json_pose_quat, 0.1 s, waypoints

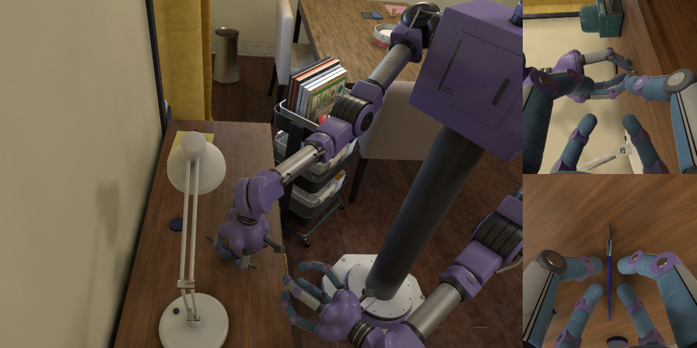R 761 -135 21, 5 -13 -99, 91 -41 10, 35, tips 0 -27 179, 27 0 179, 0 28 179, -27 0 178. L 710 55 87, 14 -98 -15, -68 1 -73, 60, tips 0 40 179, 40 0 179, 0 -39 179, -39 0 179. Camera 1130 386 926, -47 -57 -68, -82 57 8
{"right": {"position": [0.761, -0.135, 0.021], "rotation": [0.068, 0.839, 0.540, -0.015], "gripper": 0.035, "thumb": [0.000, -0.027, 0.179], "index": [0.027, 0.000, 0.179], "middle": [0.000, 0.028, 0.179], "ring": [-0.027, 0.000, 0.178]}, "left": {"position": [0.710, 0.055, 0.087], "rotation": [0.191, 0.321, -0.686, 0.625], "gripper": 0.060, "thumb": [0.000, 0.040, 0.179], "index": [0.040, 0.000, 0.179], "middle": [0.000, -0.039, 0.179], "ring": [-0.039, 0.000, 0.179]}}

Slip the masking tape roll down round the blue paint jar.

{"right": {"rotation": [0.068, 0.839, 0.540, -0.014], "gripper": 0.034, "thumb": [0.000, -0.025, 0.179], "index": [0.026, 0.000, 0.179], "middle": [0.000, 0.026, 0.179], "ring": [-0.025, 0.000, 0.179]}, "left": {"rotation": [0.189, 0.321, -0.686, 0.625], "middle": [0.000, -0.040, 0.179]}}
